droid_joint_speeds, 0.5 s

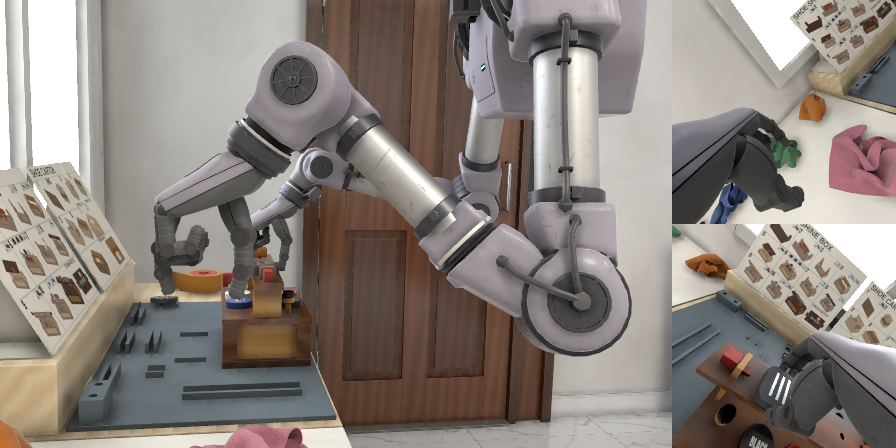R joints -6 31 115 34 -70 -1, 450 -364 194, -1 1 -100, 97 26 -1, 47, tips 15 13 124, 23 75 125, 5 75 125, -12 43 56, -28 40 51. L joints -8 15 143 11 -96 12, 380 300 294, 0 0 -100, -100 0 0, 38, tips 15 -10 124, 24 -82 125, 5 -44 74, -11 -40 66, -27 -38 59. Torso joints 584. Base. Camera 182 959 438, 9 -99 -12, -100 -10 2

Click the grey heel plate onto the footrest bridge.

[0.00, 0.00, 0.00, 0.00, 0.00, 0.00, 0.42, -0.002, -0.031, 0.002, 0.002, 0.022, 0.002, 0.000, 0.022, 0.003, 0.000, -0.001, 0.003, 0.000, -0.001, 0.002, 0.00, 0.00, 0.00, 0.00, 0.00, 0.00, 0.60, 0.000, 0.000, 0.000, 0.000, 0.000, 0.000, 0.000, 0.000, 0.000, 0.000, 0.000, 0.000, 0.000, 0.000, 0.000, 0.000, 0.000, 0.000, 0.000]
